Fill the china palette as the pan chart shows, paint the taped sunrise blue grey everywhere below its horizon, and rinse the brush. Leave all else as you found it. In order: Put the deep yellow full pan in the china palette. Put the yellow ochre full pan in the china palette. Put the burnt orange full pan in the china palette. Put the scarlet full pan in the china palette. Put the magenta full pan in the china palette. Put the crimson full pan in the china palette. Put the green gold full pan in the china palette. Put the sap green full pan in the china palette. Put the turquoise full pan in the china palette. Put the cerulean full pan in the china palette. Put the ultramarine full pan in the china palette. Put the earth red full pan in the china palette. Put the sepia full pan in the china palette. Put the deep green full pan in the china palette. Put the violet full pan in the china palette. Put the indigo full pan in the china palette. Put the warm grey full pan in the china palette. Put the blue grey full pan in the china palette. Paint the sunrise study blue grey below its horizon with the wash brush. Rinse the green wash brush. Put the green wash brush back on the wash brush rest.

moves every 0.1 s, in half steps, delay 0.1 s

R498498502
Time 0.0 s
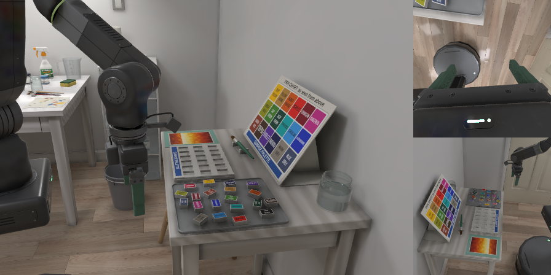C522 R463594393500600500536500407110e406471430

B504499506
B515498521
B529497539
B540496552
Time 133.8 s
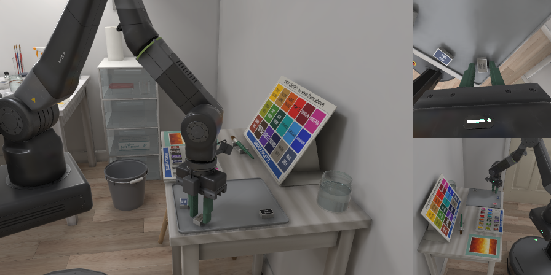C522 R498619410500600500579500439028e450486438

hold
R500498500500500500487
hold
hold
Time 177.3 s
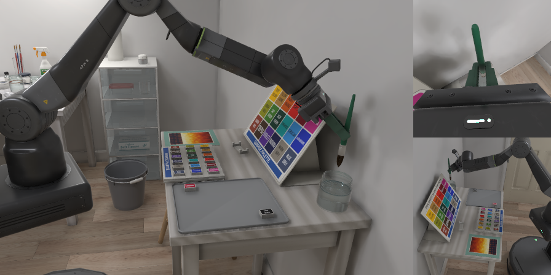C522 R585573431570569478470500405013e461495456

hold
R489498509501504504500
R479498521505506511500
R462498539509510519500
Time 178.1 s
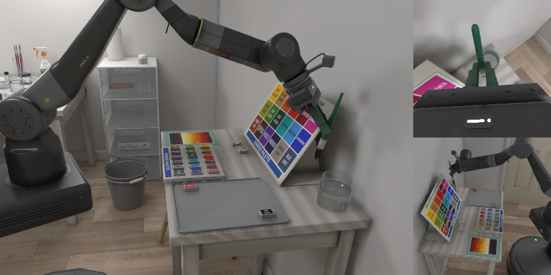C522 R574574443551584478458502409013e458492463

R447512565518518531500
R447514565520518529500
R449516566520518529500
R451516566523520527500
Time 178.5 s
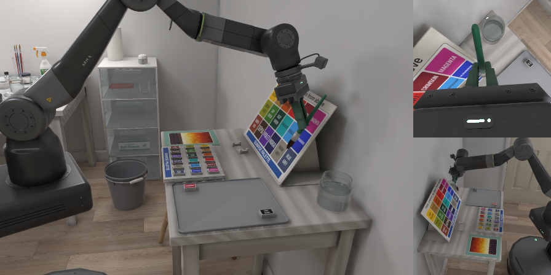C522 R563577457529595485446503416013e458493467

R453518566523520527500
R453520566525518526500
R455522566525518526500
R457524567525518524500
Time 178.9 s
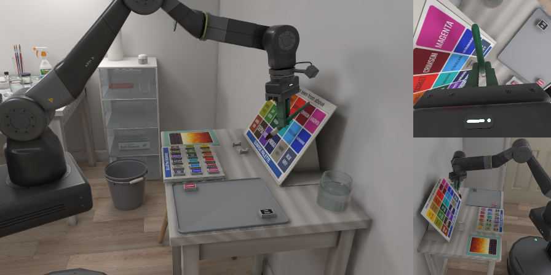C522 R554581471509600499434505425013e460495470

R461526567527518522500
R461526567529518522500
R461528567530518520500
R462530570530518520500
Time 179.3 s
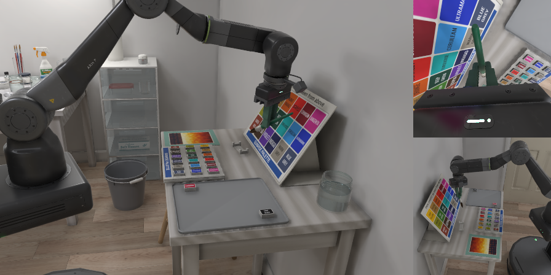C522 R545587485493598519423507436013e462498471

R462528570530518518500
R463528568530520516500
R463528568530520516500
R465532566532518515500
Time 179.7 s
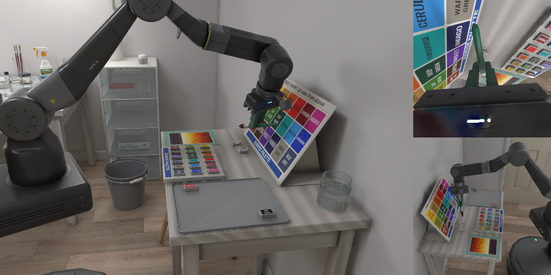C522 R538594500485590541414508450013e463499472

R467538562533518513500
R475550549533518513500
R485558534531516510500
R495552520523512507500
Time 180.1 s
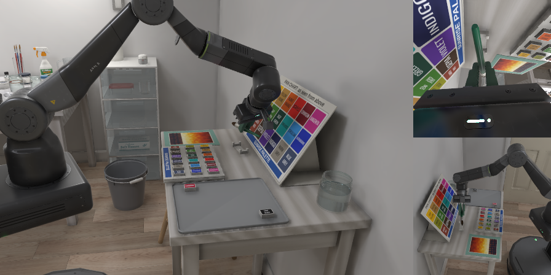C522 R532603512483576563407510463013e467504471

R499536508514508504500
R498516502
hold
R498498500
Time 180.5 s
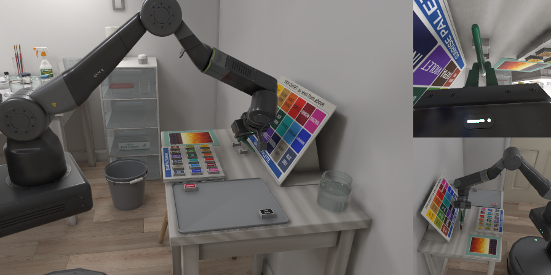C522 R532610514485570570405510469013e470507470

hold
hold
hold
R495502503
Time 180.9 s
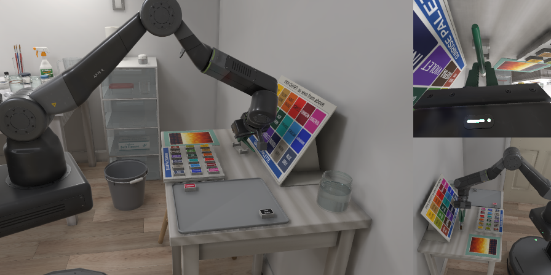C522 R532610514485570570406510469013e470507470

R497510506
R496520512
R498526514
R499524510
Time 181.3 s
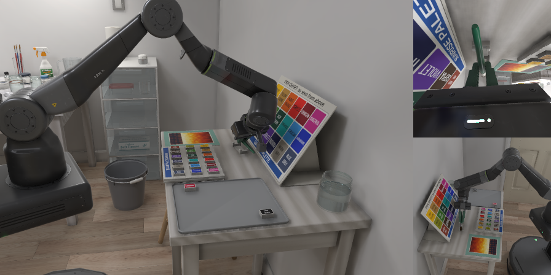C522 R532613516484570570406510469013e471510472

R497520504
R498514502
R498510502500500498516
hold
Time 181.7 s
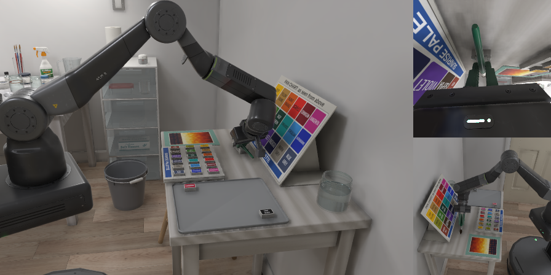C522 R532618516485570570406510469013e472512472

hold
R498498500
R498496500
R498484500
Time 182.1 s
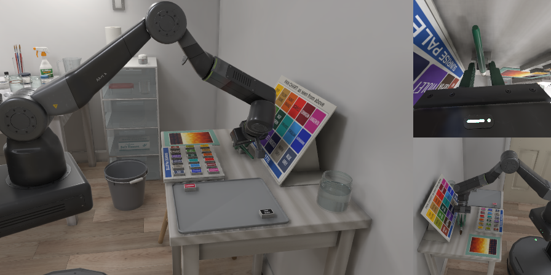C522 R532618516485570570406511469029e472512472

R496466499
R492440497
R485418492
R472406480
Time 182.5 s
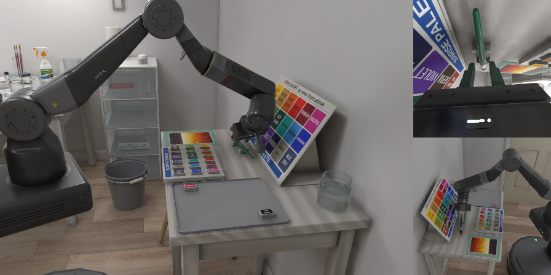C522 R531609516485570570406511469029e467504471

R460408470500500500540
R454414467500500502540
R456422470500500500540
R465442475500500500540
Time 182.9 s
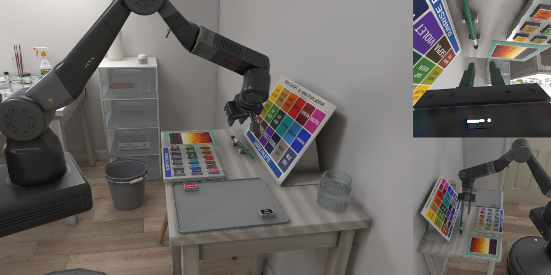C522 R523590510485570570405511469049e456490466

R476462485500500500540
R489482494500498502540
R494492499500498500540
R498498500500500500523
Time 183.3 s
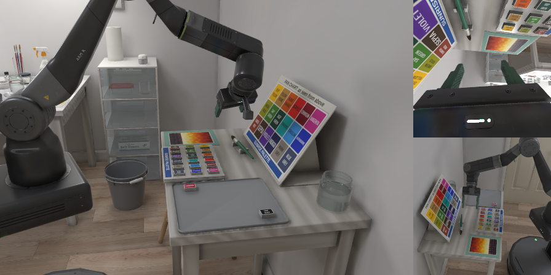C522 R520583507485570570406511469098e452487465

hold
hold
hold
hold
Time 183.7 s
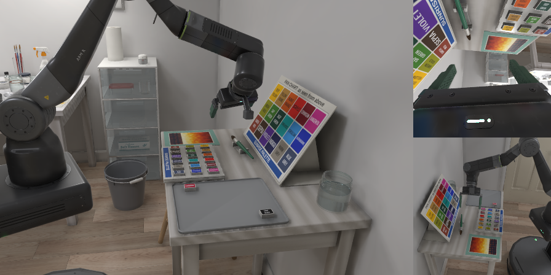C522 R520583507485570570406511469110e452487465

hold
hold
hold
hold
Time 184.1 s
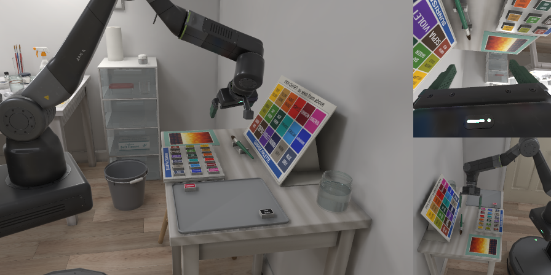C522 R520583507485570570406511469110e452487465

hold
hold
hold
hold
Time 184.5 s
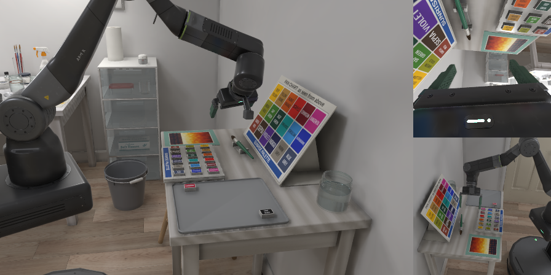C522 R520583507485570570406511469110e452487465

hold
hold
hold
hold
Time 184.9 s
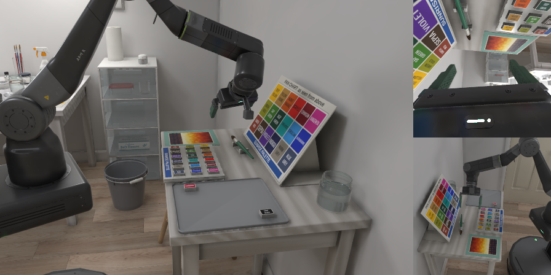C522 R520583507485570570406511469110e452487465

done
